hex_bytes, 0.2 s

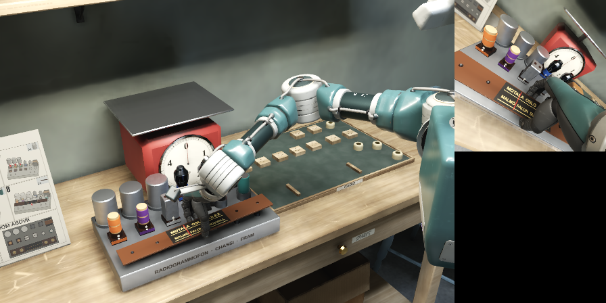R -89 695 885, 0 100 0, -48 0 88, 51, tips 15 13 125, 24 79 126, 6 79 125, -10 41 60, -21 41 54. Base. Camera 779, -1 49 87, 100 3 0

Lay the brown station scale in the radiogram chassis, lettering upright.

8008038068008008009F8800800800800800800800800800800800800800800800800800800
